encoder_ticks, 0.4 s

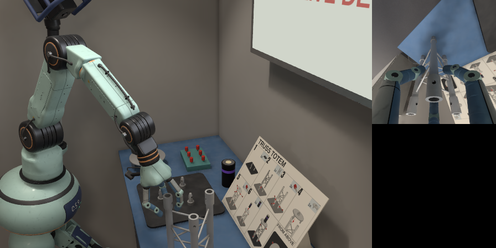R joints 31 19 99 16 38 -85, 481 -264 221, 29 -7 -95, 69 71 16, 42, tips 0 -29 146, 25 14 147, -25 14 147. Torso joints 235. Base. Camera 678 -1106 858, -14 90 -40, 99 14 -4
2398,2261,3176,2226,2480,1077,42,0,-29,146,25,14,147,-25,14,147,235,0,0,2048

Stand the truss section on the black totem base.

2397,2266,3179,2228,2472,1074,40,0,-26,146,23,13,147,-23,13,147,235,0,0,2048
